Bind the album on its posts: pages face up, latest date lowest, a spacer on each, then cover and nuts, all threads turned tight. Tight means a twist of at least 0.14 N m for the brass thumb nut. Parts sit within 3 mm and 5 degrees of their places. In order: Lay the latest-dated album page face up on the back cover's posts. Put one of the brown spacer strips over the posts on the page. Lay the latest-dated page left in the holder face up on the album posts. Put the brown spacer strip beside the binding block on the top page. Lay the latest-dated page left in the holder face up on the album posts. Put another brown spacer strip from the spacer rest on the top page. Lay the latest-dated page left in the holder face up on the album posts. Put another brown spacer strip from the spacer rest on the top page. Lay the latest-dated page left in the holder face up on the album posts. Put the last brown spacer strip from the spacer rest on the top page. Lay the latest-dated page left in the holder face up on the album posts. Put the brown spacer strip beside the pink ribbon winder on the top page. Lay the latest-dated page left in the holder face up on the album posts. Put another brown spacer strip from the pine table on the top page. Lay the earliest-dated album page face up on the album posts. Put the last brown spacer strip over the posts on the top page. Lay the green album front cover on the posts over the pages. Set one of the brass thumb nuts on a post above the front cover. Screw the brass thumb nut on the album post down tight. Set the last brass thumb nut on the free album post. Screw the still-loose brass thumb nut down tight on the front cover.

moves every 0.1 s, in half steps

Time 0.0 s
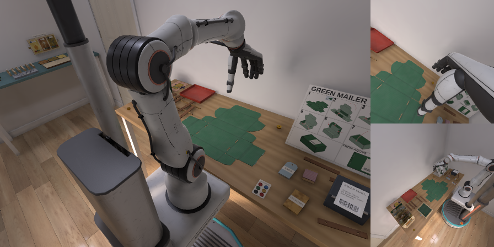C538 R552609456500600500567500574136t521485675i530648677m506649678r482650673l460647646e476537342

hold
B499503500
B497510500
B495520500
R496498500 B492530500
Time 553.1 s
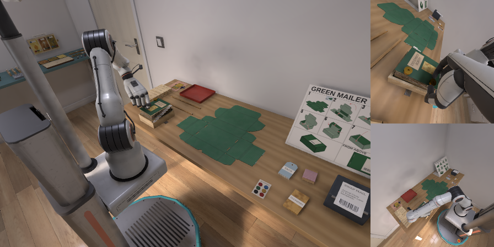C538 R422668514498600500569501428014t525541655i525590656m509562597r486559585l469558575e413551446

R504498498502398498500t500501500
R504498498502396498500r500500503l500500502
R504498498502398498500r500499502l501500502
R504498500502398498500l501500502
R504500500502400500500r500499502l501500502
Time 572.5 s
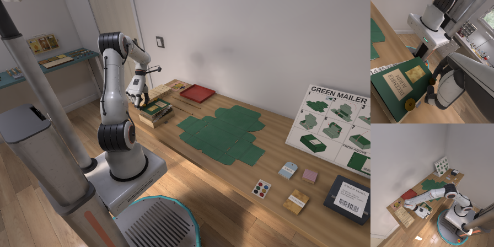C538 R421668515500600500464500407017t524539655i524592656m509563594r486560582l469558575e425557455

Ri500501501m500499510r500497509l501498508
R500494498500494500500t500497500i500504501m500500506l501499506
R502488496500480500500i499505501r500501505l501499506
R502482496500460500500i499504500m500501502r500500503l501500502
R502476496500436500500r500500502l501500501
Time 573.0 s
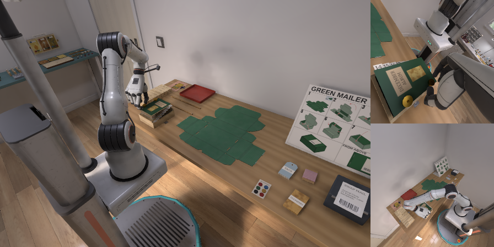C538 R421666515499600500480500402022t524537655i524597657m509562604r486559592l470556584e423556454

R502476496500418500500m500500501
R502480496500408498500r500499501
R503482496500406496500r500499501
R503482496500406498500
R503484496500406498500t500499500
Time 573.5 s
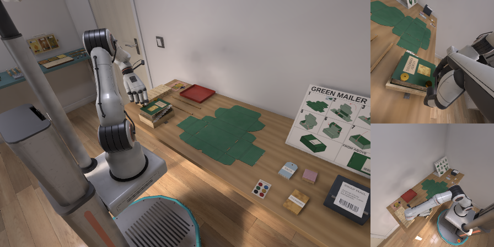C538 R422661515498600500558501419023t524536655i524598657m509562605r486557594l470556584e415550446

R503484496502404498500
R502486498502404498500
R502488498502404498500
R500492498502404498500
R500494498502404498500
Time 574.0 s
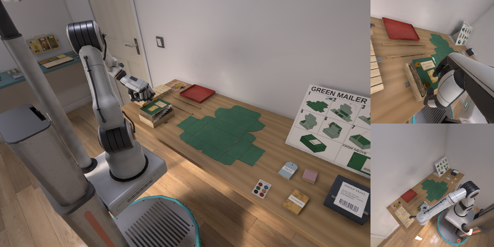C538 R422658514499600499600501496024t524535655i524598657m509562605r486557594l470556584e415540425

R500494500502406498500
R498494500502406500500
R498494498502406500500
R500494496502408502500
R500494496502420502500
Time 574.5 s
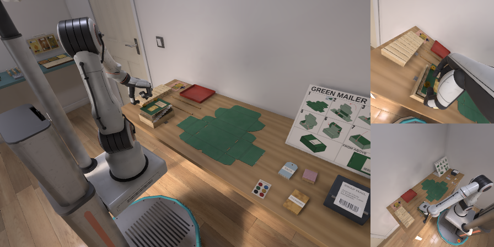C538 R422657515500600498566501575024t524535655i524598657m509562605r486557594l470556584e422535402

R500494498502442502500
R500496500502464502500
hold
R502498498
R502498498502500500500
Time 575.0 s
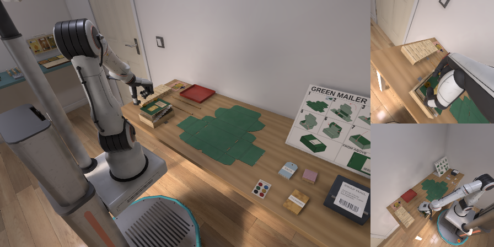C538 R422657515500600499541501591024t524535655i524598657m509562605r486557594l470556584e423535396

R502498498502500500500
hold
hold
Rt500499501i500502502m500500501
Rt500493510i500511512m499501514
Rt500478520i501529521m498512542
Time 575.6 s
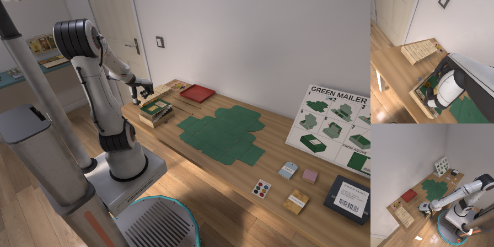C538 R422657515500600500541500591027t524533658i523602661m509561609r486557594l470556584e423535396

Rt499460519i506541517m499550564
Rt501460509i508532507m501581554
Rt498474501i508515500m502571527
Ri505506499m502539505
Rt498495499i503505499m501513500
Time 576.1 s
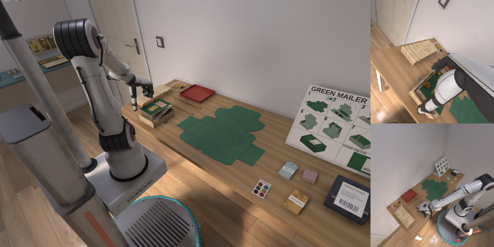C538 R422657515500600500541500591136t522486676i533645678m509645678r486557594l470556584e423535396

hold
Rm500502500
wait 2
Rt500508502i500495501m500497500
Rt500514502i500489501m500492500
Rt499516501i500486501m500488500
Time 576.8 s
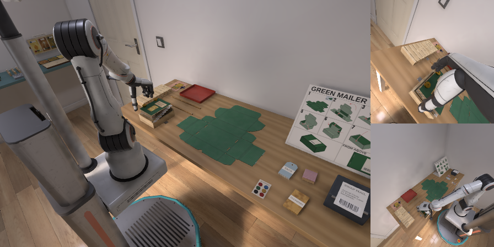C538 R422657515500600500541500591126t522495677i534639678m509643678r486557594l470556584e423535396

Rt499512500i500489500m500488500
Rt500510500i500489500m500488500
Rt500511500i500490500m500488500
Rt500512500i500489500m500488500
Rt500510500i500489500m500488500
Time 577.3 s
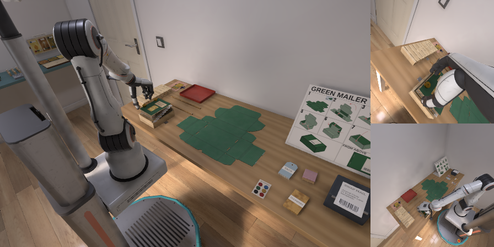C538 R422657515500600500541500591088t521513677i534622678m509624678r486557594l470556584e423535396

Rt500509500i500489500m500488500
Rt500509500i500489500m500488500
Rt500509500i500488500m500488500
Rt500509500i500488500m500488500
Rt500509500i500494500m500488500
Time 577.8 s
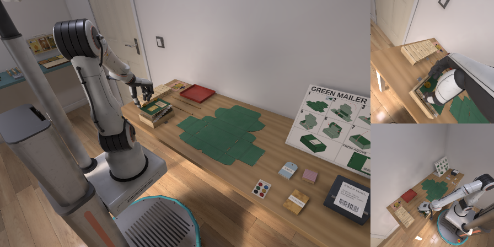C538 R422657515500600500541500591056t521527677i534603678m509604678r486557594l470556584e423535396

Rt500509500i500494500m500494500
Rt500503500i500496500m500496500
Rt500504500
Rt500503499i500497499m500497499
Rt500502500i500499500m500499500
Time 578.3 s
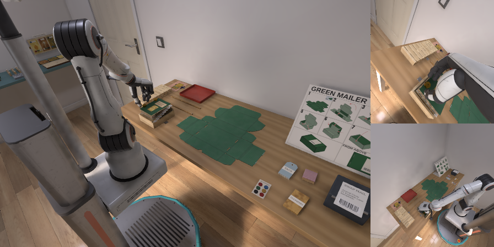C538 R422657515500600500541500591041t521535676i534597678m509597678r486557594l470556584e423535396

Rt500501500
Ri500501500m500501500
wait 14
R502502498
R502506498
R504508498
R504510500
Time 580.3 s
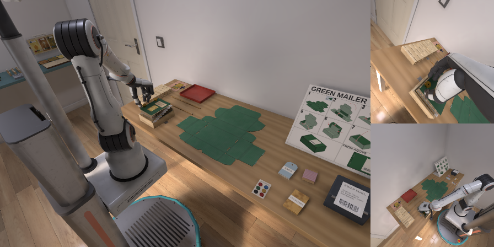C538 R422658515500600500541500591042t521535677i534598678m509598678r486557594l470556584e423535397

R504510500
R502510498
R502508498
R502508498
R502508498
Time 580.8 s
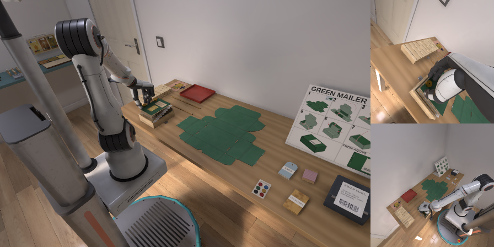C538 R422661515500600500541500591042t521535677i534598678m509598678r486557594l470556584e422535399

R502506498
R502504498
R500504500
R500504500
R502498498
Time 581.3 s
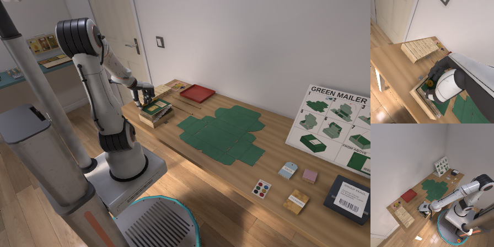C538 R422662515500600500541500591042t521534677i534598678m509598677r486557594l470556584e422535400

R502498498
hold
hold
hold
hold
R500494498
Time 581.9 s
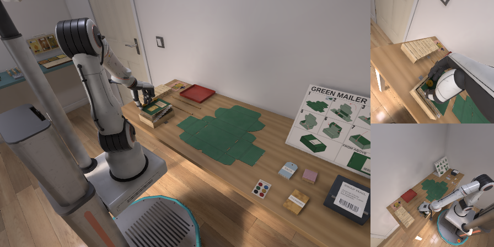C538 R422662515500600500541500591042t521535677i534598678m509598678r486557594l470556584e422535400

R498472498
R496452498t500504500i500498500m500498500
R498462496t500506500i500496500m500496500
R500486498i500496500m500496500
Rt500505500i500496500m500496500
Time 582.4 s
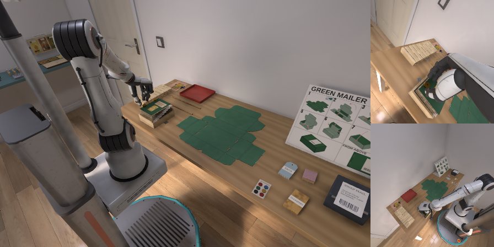C538 R421655515500600500541500591033t521540677i534594678m509594678r486557594l470556584e423535395

Rt500505500i500496500m500496500
Ri500496500m500496500
Rt500505500i500495500m500496500
Rt500504500i500495500m500496500
Rt500505500i500495500m500496500
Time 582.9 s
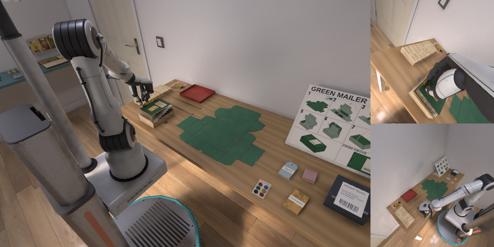C538 R421655515500600500541500591019t522547677i534587678m509588678r486557594l470556584e423535395

Rt500505500i500495500m500496500
Rt500505500i500495500m500496500
Rt500505500i500495500m500496500
Rt500505500i500495500m500496500
Rt500505500i500495500m500495500
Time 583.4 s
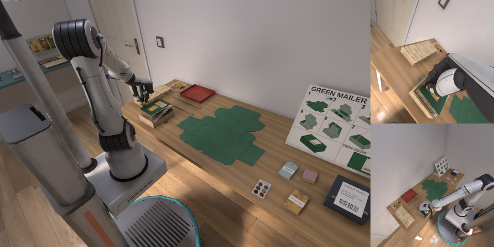C538 R421655515500600500541500591004t522555677i534579678m509582678r486557594l470556584e423535395

Rt500505500i500495500m500495500
Ri500495500m500495500
Ri500496500m500495500
Ri500499500m500499500
Rt500510497i499495498m500497498r500500498l500500499
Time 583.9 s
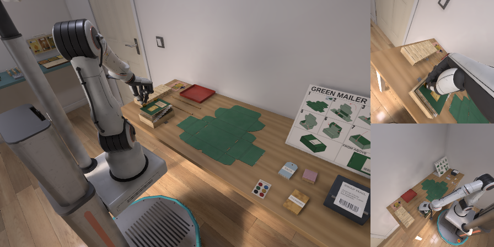C538 R421655515500600500541500591000t522559677i534574678m509575678r486557594l470556584e423535395

Rt501520493i497491496m499493496r500500496l500500497
Rt503530487i496485494m499487493r500500496l501500496
Rt503523490i497488495m499491495r500500496l502501496
Rt502514494i498492497m500495497r500500496l501501496
Rt501509496i499495498m500497499
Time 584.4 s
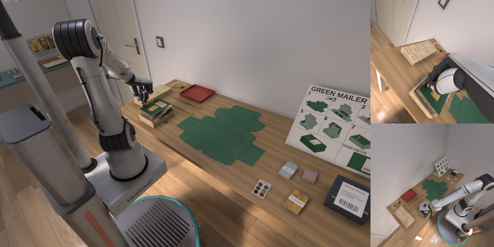C538 R421655515500600500541500591000t521563676i534573678m509574676r486557587l470557578e423535395

Rt500500499i500503500m500504501r500500499l501500500
Rt499483500i501513501m500514501r500500503l501499503
Rt501481500i502522501m500522502l500499506
Rt500474501i500520500m500520501r500500503
Rt500484501i499514500r500500503
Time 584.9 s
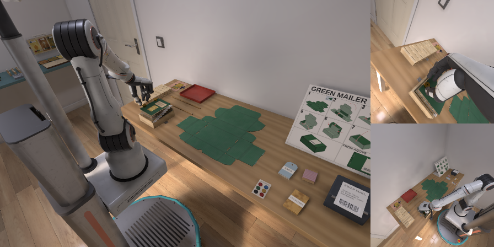C538 R421655515500600500541500591035t521539676i535595678m509596678r486557590l470556583e423535395

Rr500500503l500500502
hold
Rt501500500i500500499r500501502
Rt500501500
Ri500499500
R504504498
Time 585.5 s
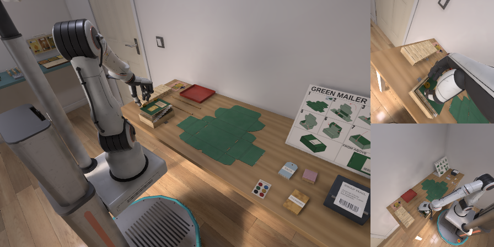C538 R421655515500600500541500591042t521535676i534598678m509599678r486557594l470556585e423535395

R504508500
R506510499
R506510499
R504510498
R502510498
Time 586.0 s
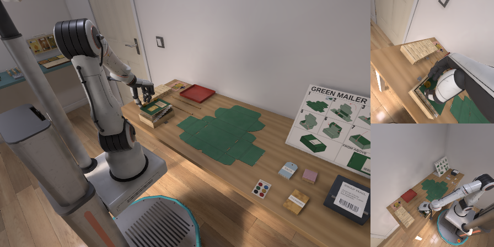C538 R422658515500600500541500591042t521535676i534598678m509599678r486557594l470556585e423535397

R502508498
R502508498
R502508498
R502508498
R502506500
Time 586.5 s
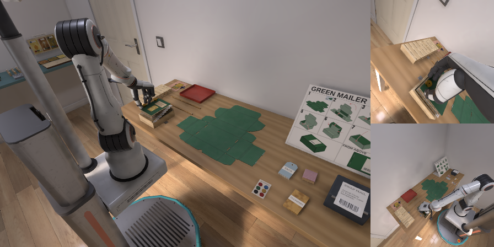C538 R423661515500600500541500591042t521535676i534598678m509599678r486557594l470556585e423535399

R500506498
R500504498
R502504498
R502504498
R502506498
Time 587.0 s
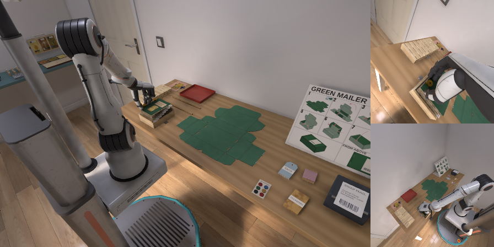C538 R423662515500600500541500591042t521535676i534598678m509598678r486557594l470556585e422535400

R502498498
R502498498
hold
hold
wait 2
Rm501499500
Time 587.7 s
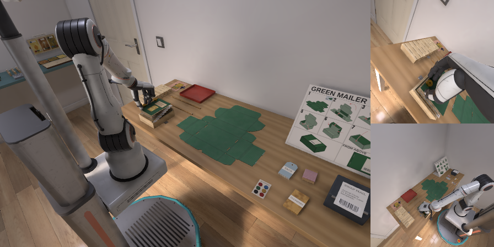C538 R423662515500600500541500591042t521535676i534598678m509599678r486557594l470556585e422535400

R500498498t500502500i500496500m501497500
Rt500504500i500494500m500495500
Rt500504500i500494500m500495500
Rt500504500i500494500m500495500
Rt500504500i500494500m500495500
